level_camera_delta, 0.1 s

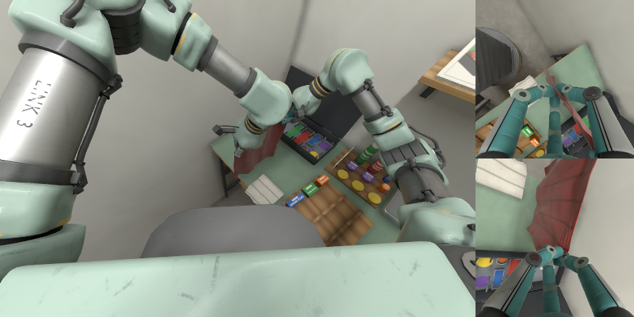R 163 429 456, -45 88 13, -42 -35 84, 10, tips 0 8 143, -14 12 139, -5 -12 144. L 5 438 334, -26 94 23, -57 -34 75, 0, tips 0 10 144, 3 -4 142, -7 -4 143. Base. Head -3 56. Camera 1493, 0 83 55, 100 0 0

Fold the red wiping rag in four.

R488508515500500500533t500518485i487473479m533496473 L490507515495498514519t500479486i478514479m525514479 B500500500
